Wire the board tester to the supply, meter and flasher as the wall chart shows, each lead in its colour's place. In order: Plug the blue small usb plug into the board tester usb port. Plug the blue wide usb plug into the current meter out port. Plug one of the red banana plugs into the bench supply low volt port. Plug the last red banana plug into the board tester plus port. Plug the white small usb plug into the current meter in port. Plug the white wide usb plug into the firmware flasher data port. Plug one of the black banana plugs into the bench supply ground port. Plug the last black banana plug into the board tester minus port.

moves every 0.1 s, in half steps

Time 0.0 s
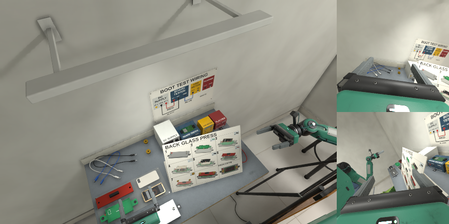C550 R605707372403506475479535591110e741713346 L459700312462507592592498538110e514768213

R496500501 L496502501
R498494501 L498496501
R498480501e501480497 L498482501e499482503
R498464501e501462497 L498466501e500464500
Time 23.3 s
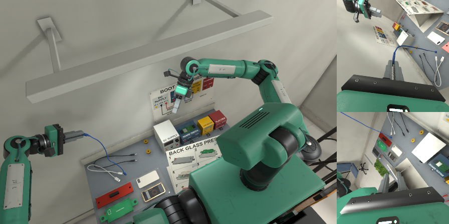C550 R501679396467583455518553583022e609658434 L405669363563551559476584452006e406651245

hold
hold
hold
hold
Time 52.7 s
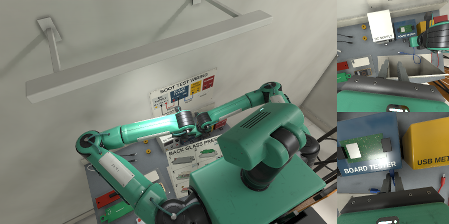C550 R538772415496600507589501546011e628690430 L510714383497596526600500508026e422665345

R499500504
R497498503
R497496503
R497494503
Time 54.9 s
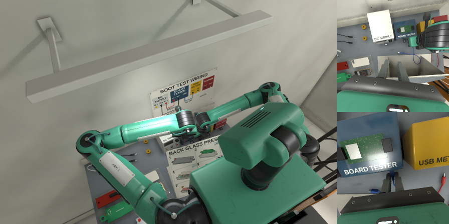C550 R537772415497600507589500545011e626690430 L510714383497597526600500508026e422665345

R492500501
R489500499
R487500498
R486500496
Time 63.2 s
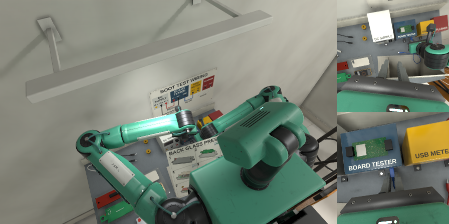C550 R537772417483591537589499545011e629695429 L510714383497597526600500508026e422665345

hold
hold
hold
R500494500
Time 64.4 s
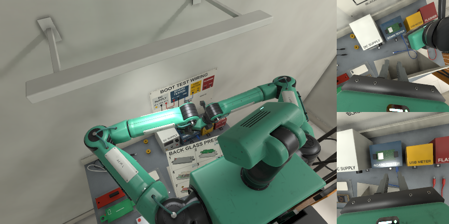C550 R536743417473595515584515552026e641679429 L519715390506598520598499480023e428667351

R527408504459484510500 L524536515487558500500
R541414509459484510500 L517540507487560500500
R560422520461484509500 L510542503488560502500
R572432524464486506500 L506542498488560502497
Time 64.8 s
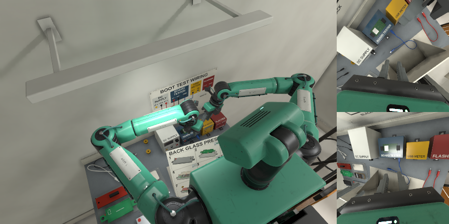C550 R545725419467593485576536554026e656673423 L523724393511599507581495441023e431672354

R575442527472490503500 L503546497489560504500
R568452526479492501500e544488474 L500550494489560506497
R552464522485494501500e533490480 L498558494492558507500
R537474515492496501500e520492489 L496568495492554507500
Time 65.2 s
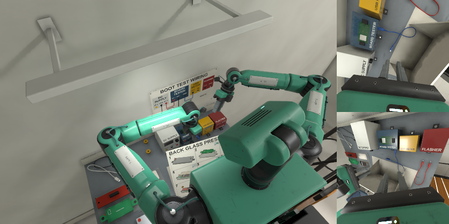C550 R559714425466588468572546552026e667670417 L524735393507600494549491413020e435677357

R519486506496498499500 L494588496496540506500e518542509
L496606495497524503500e516550503
L497612497
L499614496500504500500
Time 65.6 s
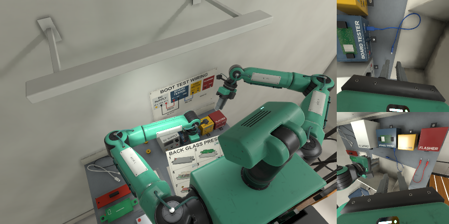C550 R561713426467588465571547552026e668669416 L523756392503599490530489405020e439687358

L501594497
L501574496
L499548496
L499528496
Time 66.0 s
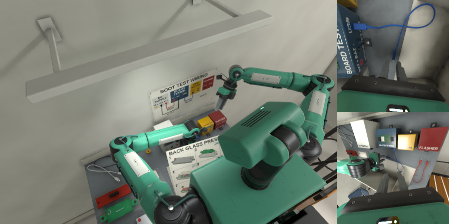C550 R561713426467588465571547552026e668669416 L523773392503599490529489405020e441696357

L499514498
L499508498
hold
L499500496
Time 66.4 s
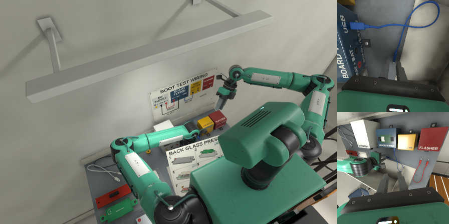C550 R561713426467588465571547552026e668669416 L523775392503599490529490405020e441698357

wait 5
R497498497
hold
hold
hold
L499500496
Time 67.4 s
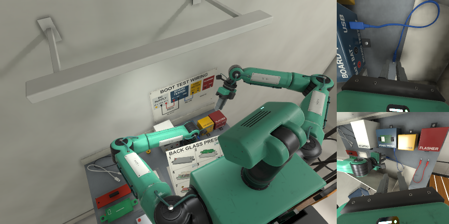C550 R561713426467588465571547552026e668669416 L523775392503599490529490405020e441698357

L497504492
L497506491
L497506491
L499506492
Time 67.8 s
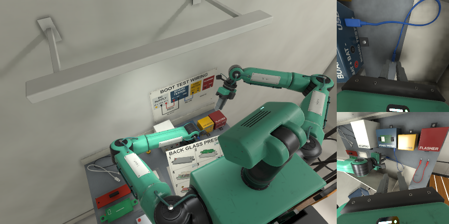C550 R561713426467588465571547552026e668669416 L523777391503599490529490405020e440698356

L501506496
L501506497
L502506499
L501508497
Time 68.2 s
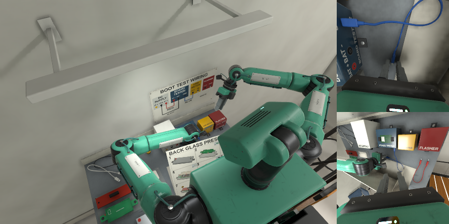C550 R561713426467588465571547552026e668669416 L523778391503599490529490405020e441699356

L501508497
L501510496
L499510496
L496508495
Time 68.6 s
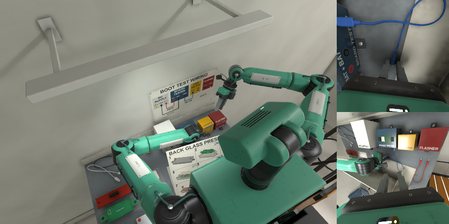C550 R561713426467588465571547552026e668669416 L523781390503599490529490405020e441701356

L496508495
L496508495
L499498498
hold
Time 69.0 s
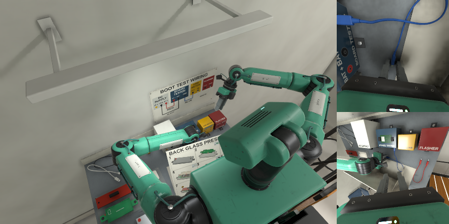C550 R561713426467588465571547552026e668669416 L523781390503599490529490405020e441701355

hold
hold
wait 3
L499498498
L499498498499500498480
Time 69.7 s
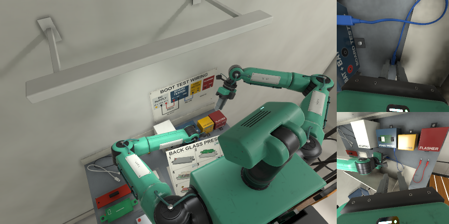C550 R561713426467588465571547552026e668669416 L523781390503599490529490405020e441701355

hold
hold
hold
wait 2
R498510494492504503500 L499478498
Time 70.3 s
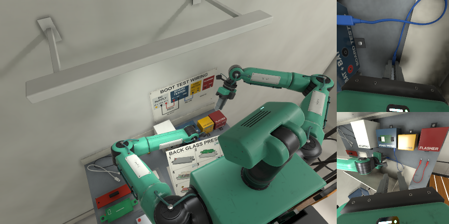C550 R561713426467588465571547552026e668669416 L523781390504599490529489405007e441701355

R497522491480506505500 L502456499502502499500
R495528487469510508500 L510440509508510497500
R493528485460514512500 L518436523513518495500
R492528484452518514500 L529436535520528491500
